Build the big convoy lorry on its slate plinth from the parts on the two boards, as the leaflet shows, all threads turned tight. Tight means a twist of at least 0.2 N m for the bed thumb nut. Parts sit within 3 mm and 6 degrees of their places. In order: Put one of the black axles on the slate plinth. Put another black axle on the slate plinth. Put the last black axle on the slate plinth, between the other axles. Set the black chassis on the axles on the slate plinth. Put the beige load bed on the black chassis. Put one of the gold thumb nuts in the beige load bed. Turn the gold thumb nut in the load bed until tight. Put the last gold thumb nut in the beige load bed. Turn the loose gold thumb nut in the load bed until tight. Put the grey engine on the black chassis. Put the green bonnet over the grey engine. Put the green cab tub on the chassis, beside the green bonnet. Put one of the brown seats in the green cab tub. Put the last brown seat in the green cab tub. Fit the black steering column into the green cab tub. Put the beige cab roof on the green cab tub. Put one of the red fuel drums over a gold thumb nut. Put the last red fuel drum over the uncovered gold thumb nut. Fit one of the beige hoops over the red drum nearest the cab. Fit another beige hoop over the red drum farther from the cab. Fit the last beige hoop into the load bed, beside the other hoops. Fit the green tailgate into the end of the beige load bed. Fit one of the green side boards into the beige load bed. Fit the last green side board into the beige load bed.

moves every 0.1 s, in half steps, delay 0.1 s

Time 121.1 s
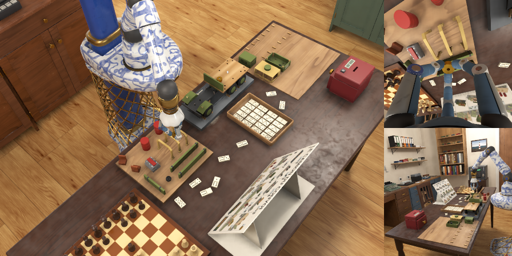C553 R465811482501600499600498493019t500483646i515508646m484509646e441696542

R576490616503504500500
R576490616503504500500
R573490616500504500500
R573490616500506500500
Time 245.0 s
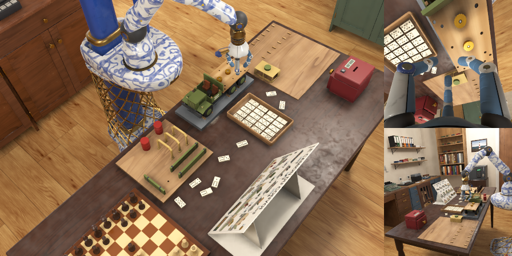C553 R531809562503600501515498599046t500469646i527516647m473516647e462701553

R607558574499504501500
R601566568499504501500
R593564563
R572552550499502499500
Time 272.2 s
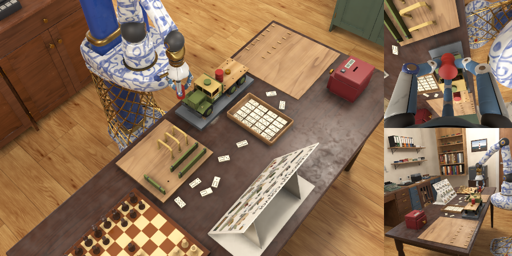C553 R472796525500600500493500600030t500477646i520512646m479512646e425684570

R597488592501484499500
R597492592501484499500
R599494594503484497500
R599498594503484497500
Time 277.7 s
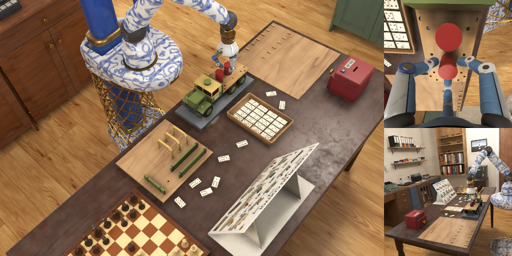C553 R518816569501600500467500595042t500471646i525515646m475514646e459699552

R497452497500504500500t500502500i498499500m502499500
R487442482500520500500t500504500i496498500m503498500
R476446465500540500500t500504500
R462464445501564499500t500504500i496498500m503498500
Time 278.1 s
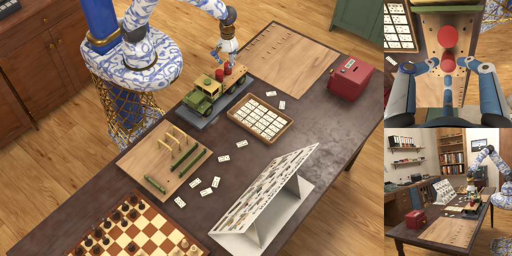C553 R516806567501600500477500597038t500473646i523513647m477513646e450694555

R452486432501580499500t500504500i497498500m503498500
R448496425501586499500t500501500i500499500m501500500
R448496425501586499500t500503499i495497498m504498499
R448496428500586500500t500501500i499499500m501500500
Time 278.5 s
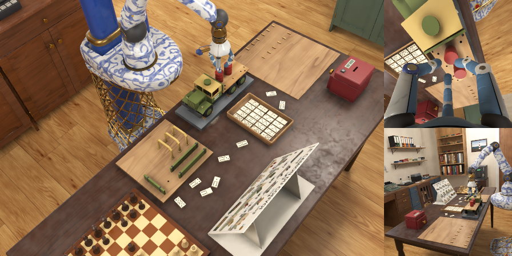C553 R506803553503600500534499594031t500477646i520512646m479512646e440689559

R448498428500586500500t500503499i496498499m503498499
R449502426499586499500t500507498i492495497m508495497
R449504426497586497500t500499501i501501501m500500501
R448510428497586500500t500501500i498499500m502499500
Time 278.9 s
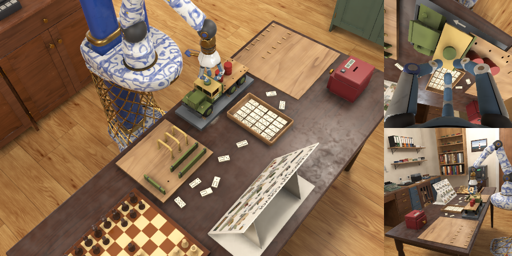C553 R495803537504600498583498556019t500482645i515508645m484509644e435687561

R449514426497586500500t500496502i505503502m496502502
R449520426497586500500
R449524426496586499500
R449530426496586499500t500499500
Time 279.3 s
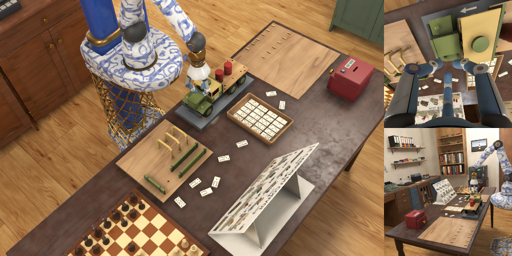C553 R485806521502600495600497496026t500479647i518510646m482510646e435688557

R449534426497586500500
R449534426497588500500
R449534426496586501500
R451534430496582501500
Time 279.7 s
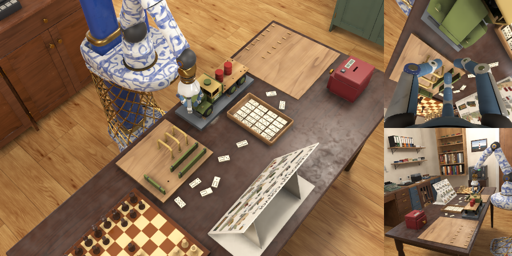C553 R474814505499600494577497437028t500478647i519511646m481511646e438692549

R455532435496576501500
R466524449496560501500
R476516465496540501500
R489508483497520500500
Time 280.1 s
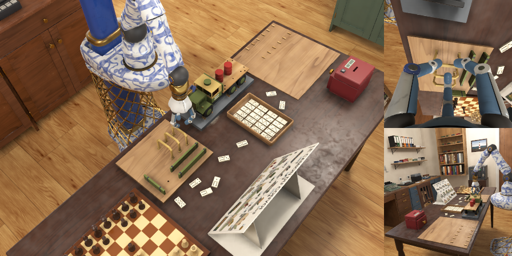C553 R465820493495600494538496408028t500478647i519511646m481511646e441696542

hold
hold
hold
hold
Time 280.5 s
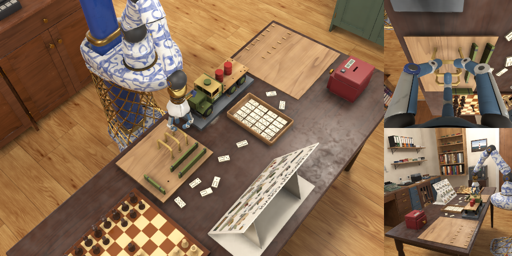C553 R464820492495600493533495406028t500478647i519511646m481511646e441696542

hold
hold
R501512501
R500524503
R500530503
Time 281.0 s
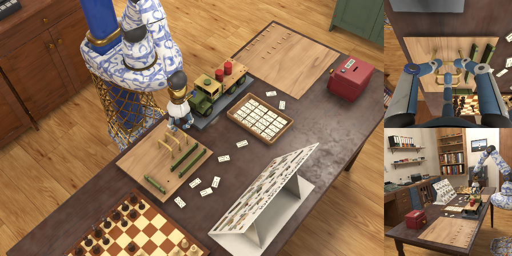C553 R465823492494600493533495406028t500478647i519511646m481511646e442697541

R500524500
R500514500
hold
hold
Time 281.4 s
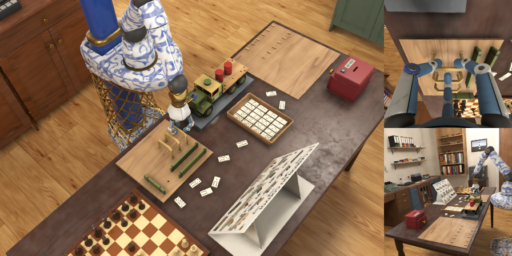C553 R465826492494600493533495406028t500478647i519511646m481511646e444699539

Rt500503500i498499500m502499500
R500500500t500505500i496498500m504498500
Rt500505500
Rt500505500i496498500m504498500
Rt500505500i496498500m504498500
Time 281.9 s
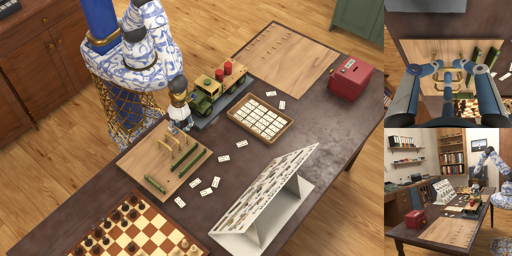C553 R465826492495600493533495406020t500483647i516509646m484509646e444699539

Rt500505500i496498500m504498500
Rt500505500i496498500m504498500
Rt500501500i496497500m501500500
Rt500499500i496497500
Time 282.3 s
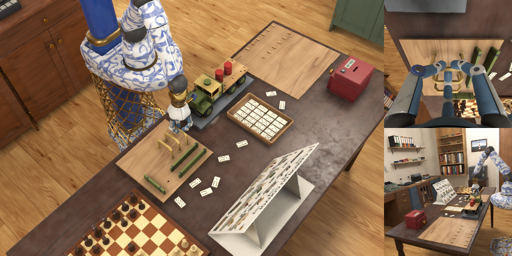C553 R465826492495600493533495406012t500488647i512507647m487508647e444699539

Ri495497500
Ri495498500
Ri494498499m500500499
Rt500503499i495498498m505497498
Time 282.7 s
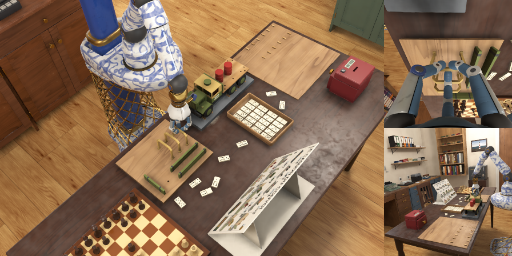C553 R465826492495600493533495406010t500487647i509504648m486508647e444699539

Rt500508497i491495494m511494495
Rt500512494i486493490m516491491
Rt500511494i485493490m517491491
hold
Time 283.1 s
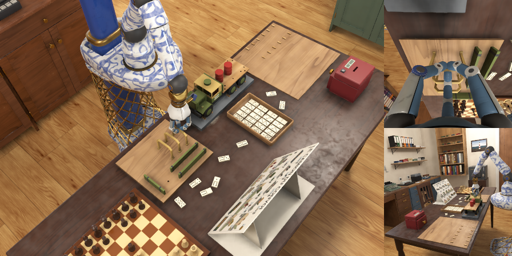C553 R465826492495600493533495406004t500491645i506501646m487507646e444699539

hold
R500484500m516491491
R500462500
R500434500i486495492
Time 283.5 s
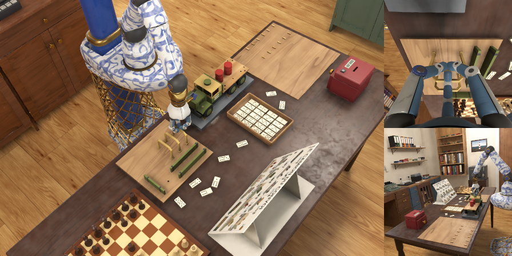C553 R465824492495600493533495406004t500491645i506501645m487507647e443698539

R500412500
R504392507
R513384518
R535404550
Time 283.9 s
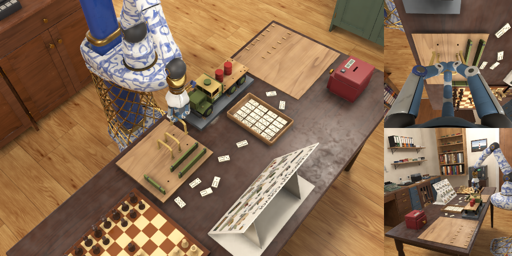C553 R466801494495600492533495406004t500491645i506501646m487507647e435689553

R556436582501502501500
R570458602
R573468608
R573472608m516490490
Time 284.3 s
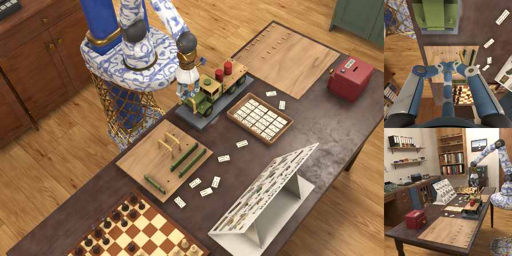C553 R479790513494600492533495406004t500491645i506501646m487507647e432686566

R573476608
R574480609503500500500
R576488611
R574502612503502500500
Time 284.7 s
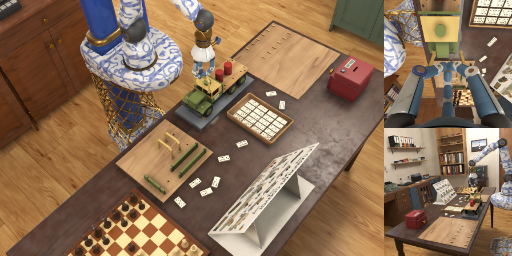C553 R494786536494600493533495406004t500491645i506501646m487507646e433685571

R572518606
R559552588503500500500
R544578564
R525578540
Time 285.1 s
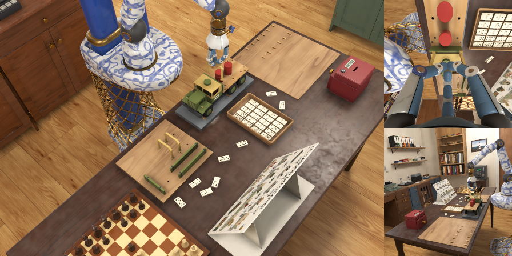C553 R505793553493600494532496405004t500491645i506501646m487507646e440687570

R511558520
R503532506503500497500e516508485
hold
hold
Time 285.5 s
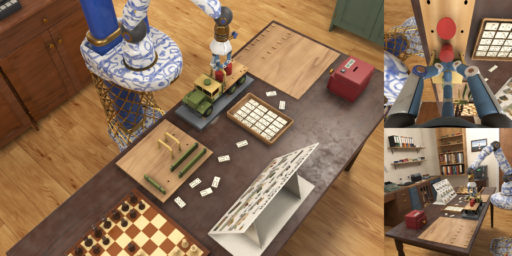C553 R508803557493600495532497405004t500491645i506501646m487507646e449690567

hold
Ri487496492
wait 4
R500500503
R500504503497502500500
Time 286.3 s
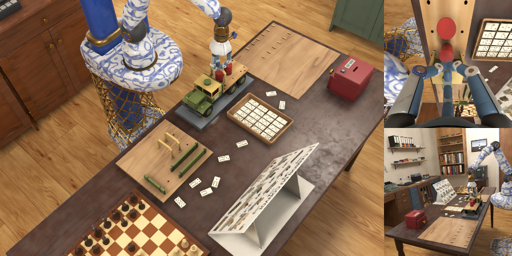C553 R508803557494600495532497405004t500491645i506501645m487507646e448690567

R499506501497504500500
R499504501497504500500
R499504501497502500500
hold
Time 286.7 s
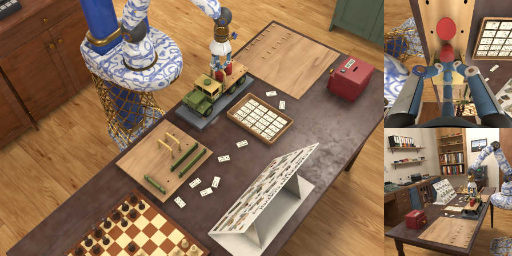C553 R507804557494600493530495405004t500491645i506501645m487507646e449690567

R500504500
R500504500
R500506500
R500506500
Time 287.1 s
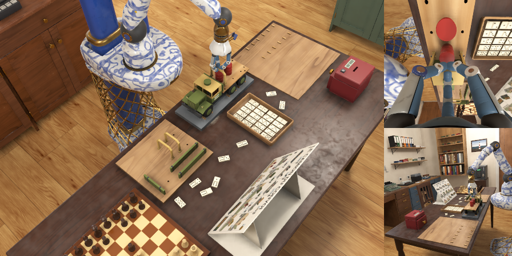C553 R507805557494600493530495405004t500491645i506501645m487507646e450690567

R500506500t500510495i487497493
R500506500
R500506500
R500508500
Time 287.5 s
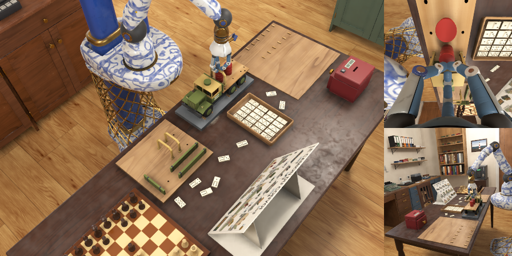C553 R507807557494600493530495405004t500491645i506501646m487507646e451691567

R500508500
hold
R500500500
hold
R500500500
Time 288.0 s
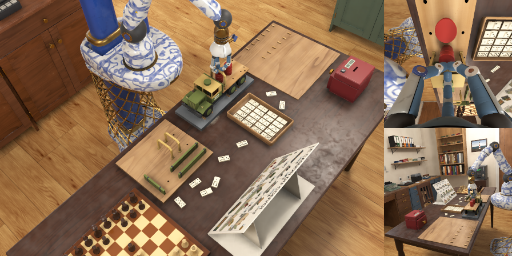C553 R507807557494600493530495405006t500490646i507502646m486508647e451691567

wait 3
Rt500505498i494498497m509495496
Rt500499500i499500500m501500500
Ri501500500m499500500
Rt500498500i501501500m499500500
Ri502501499m499501499
Rt500498499i502502499m498501499
Rt500493500i510507500m495503499
Rt500492501i509507501m495503500
Rt500494501m498502500
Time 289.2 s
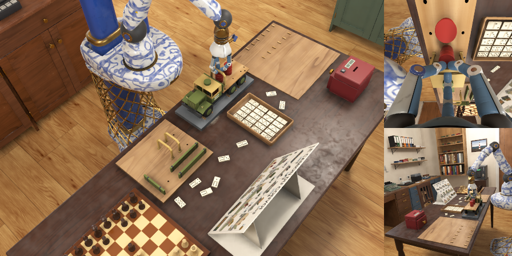C553 R507808557494600493530495405016t500485645i512505645m482510646e451691567

Ri503503501m501500500
hold
Rm502499500
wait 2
R497474497t500497500i502502500m498501500
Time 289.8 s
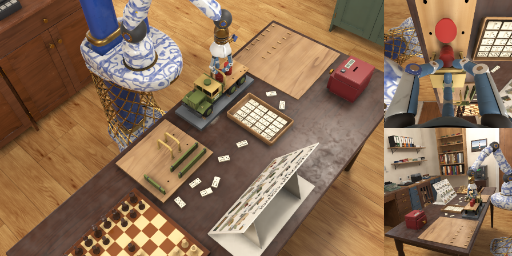C553 R507808557494600493530495405023t500481646i517509646m483510646e451691567

R492450489
R468454453i502501500
R442476413
R424492389501498501500
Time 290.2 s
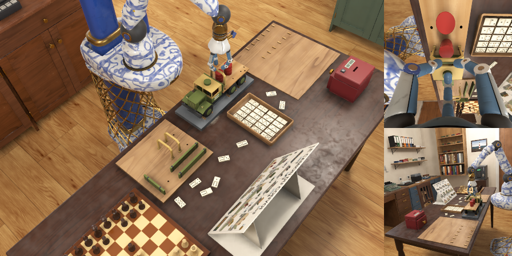C553 R503800551494600493530495405028t500478646i519511646m481511646e442688568

R420496385
R420502385
R420510385
R420522385499498501500
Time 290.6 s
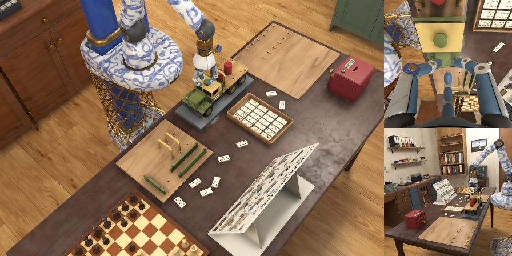C553 R487800527494600494531496405028t500478646i519511647m481511646e436687564

R423534388
R426548391500498500500
R428558394
R430564398
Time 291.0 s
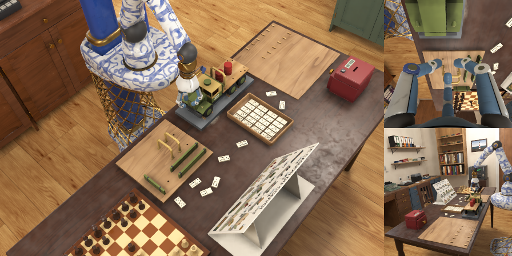C553 R473806506494600494532496405028t500478646i519511647m481511646e436689555

R435562406499498501500
R449548426
R466534449
R483518474
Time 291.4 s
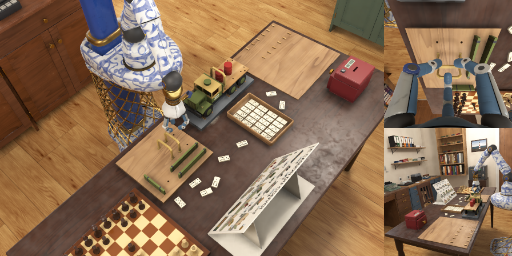C553 R458819486494600495533497406028t500478646i519511647m481511646e437697537

hold
hold
hold
hold
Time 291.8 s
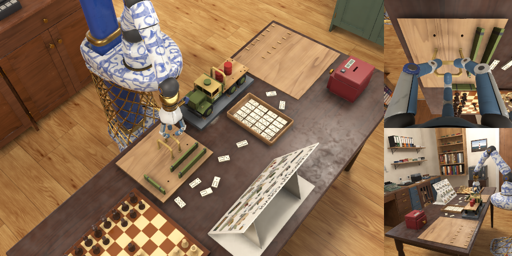C553 R457821484494600494533496406028t500478646i519511647m481511646e437698537

hold
hold
R500512500499500499500
R500524500
R500528500499500499500
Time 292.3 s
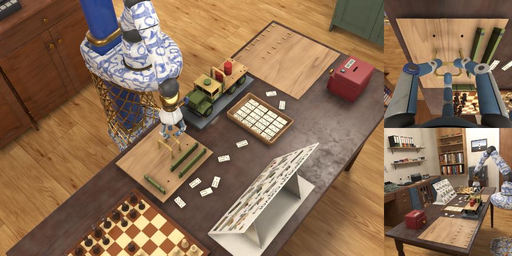C553 R457822484495600493533495406028t500478646i519511647m481511646e438698536

R500524500
R500516500
hold
hold
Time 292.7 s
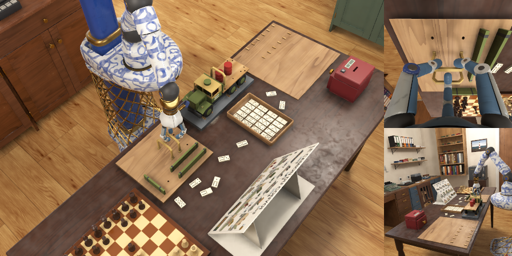C553 R457827483495600493533495406028t500478646i519511647m481511646e439700534

Rt500502500i498499500m502499500
Rt500504500i496498500m504498500
Ri496498500
Rt500504500i496498500m504498500
Rt500504500i496498500m504498500
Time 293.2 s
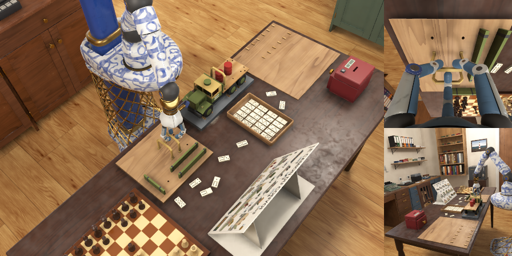C553 R457827483495600493533495406020t500482646i515509647m484509646e439700534

Rt500504500i496498500m504498500
Rt500504500i496497500m504498500
Rt500504500i495497500m504497500
Rt500504500i497499500m500500499
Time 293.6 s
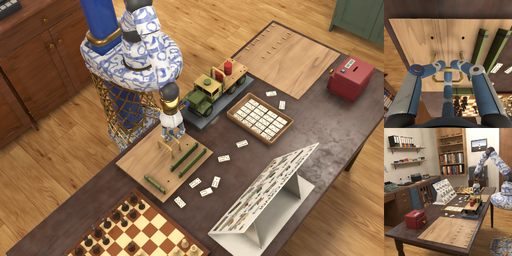C553 R457827483495600493533495406012t500486647i512506647m487507647e439700534

Rt500505500i500501499m500500499
Rt500505500i501501499
Rt500501499i496498498m505497498
Rt500504497i490494496m511493495
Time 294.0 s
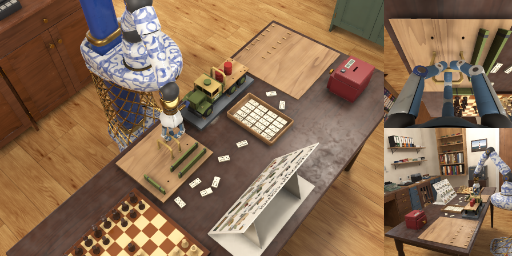C553 R457827483495600493533495406010t500490647i511506646m486508647e439700534

Rt500508494i485491492m516490491
Rt500511494i486493492m517490490
Ri488497494
hold
Rt500509495i489498494m515490491
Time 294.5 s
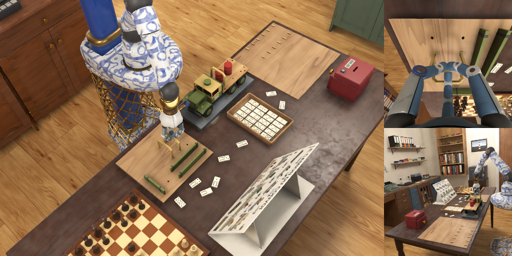C553 R457827483495600493533495406004t500491645i506502645m488507646e439700534

hold
R500496500
R500482500
R500462500i488499494m515489491
R499434501
R501410501
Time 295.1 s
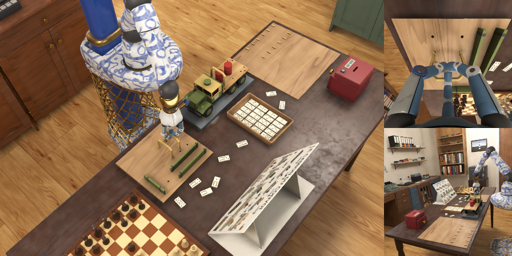C553 R457821483495600493533495406004t500491645i506502645m487507647e437697538

R506390509
R514382520i488495493m516491491
R535404550
R559436582501502501500
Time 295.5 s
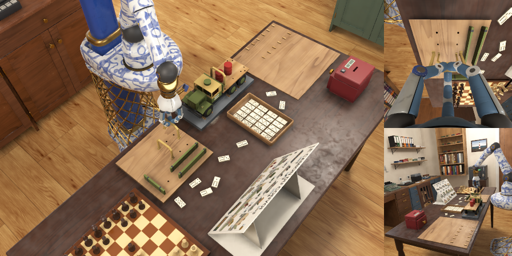C553 R459798487496600492533494406004t500491645i506502644m487507647e431689553

R573462602
R576474608
R577480609
R579480611500502500500
